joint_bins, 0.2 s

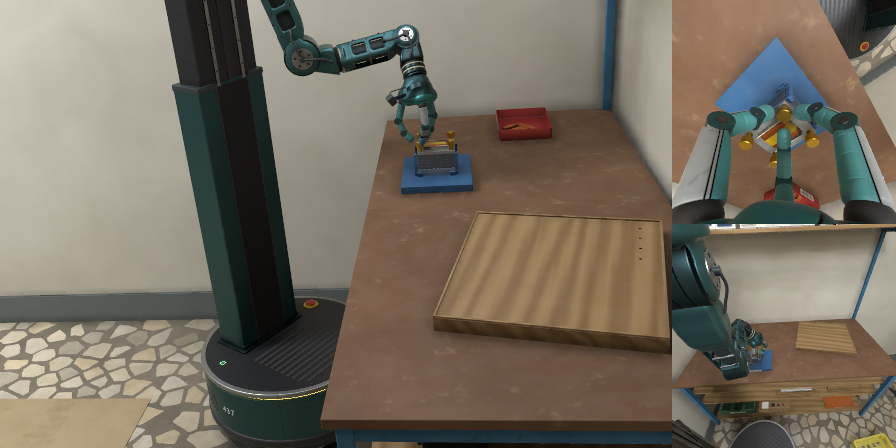R joints -45 9 90 -40 -92 -101, 386 205 127, 0 0 -100, -79 62 0, 28, tips 0 -22 152, 20 11 152, -19 11 152. Torso joints 810. Base. Camera 1497 -1322 774, -62 66 -42, 76 65 -10

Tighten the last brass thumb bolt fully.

132 129 132 138 154 87 50 128 128 128 128 128 128 128 128 128 128 128 128 128
